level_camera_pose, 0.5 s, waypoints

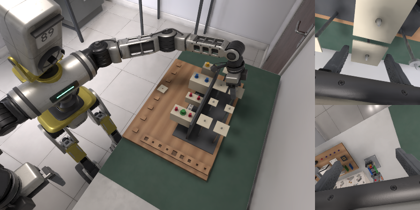R -278 507 66, 0 100 0, 67 0 74, 110. L 357 700 547, 31 94 -16, 47 0 88, 73. Base. Camera 877, 0 83 55, 100 0 0
R430627267500600500567500574110 L589675387531594484547500588073 B500500500

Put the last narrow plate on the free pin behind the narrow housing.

L577666391526593475565502576073
